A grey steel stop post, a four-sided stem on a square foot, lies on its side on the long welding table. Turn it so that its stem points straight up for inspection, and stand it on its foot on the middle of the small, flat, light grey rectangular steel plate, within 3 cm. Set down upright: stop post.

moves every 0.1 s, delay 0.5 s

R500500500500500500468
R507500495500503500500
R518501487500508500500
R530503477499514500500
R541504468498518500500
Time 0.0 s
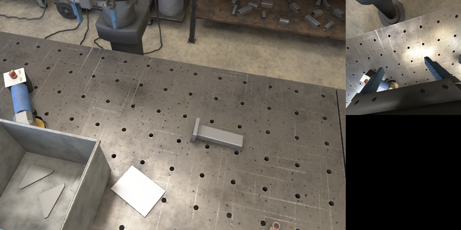C556 R441652441500600500598500478110

R546506465499519500500
R547508464499520500500
R547510464498520500500
R547512464498519500500
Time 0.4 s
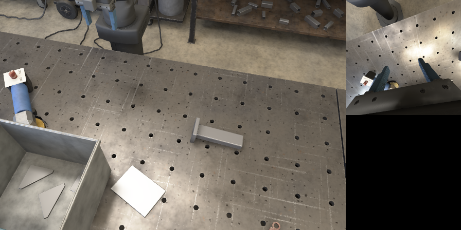C556 R448653436500600499594500467078

R547513463498518499500
R547515464499518499500
R547516464499519500500
R547518464498519500500
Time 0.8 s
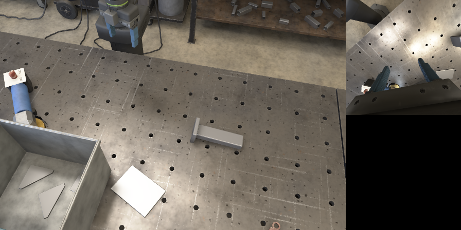C556 R468656421498600498581500441078

R545518466498519500500
R544520466498519500500
R543521466498519500500
R544523466498520499500
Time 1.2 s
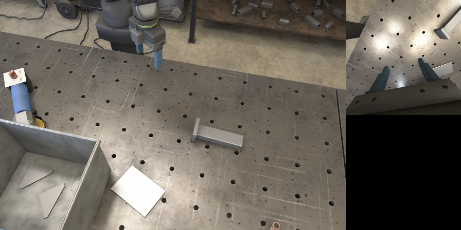C556 R489662405497600497561499421078

R543525467498521499500
R542527467498522500500
R539529469498522500500
R536531472498523500500
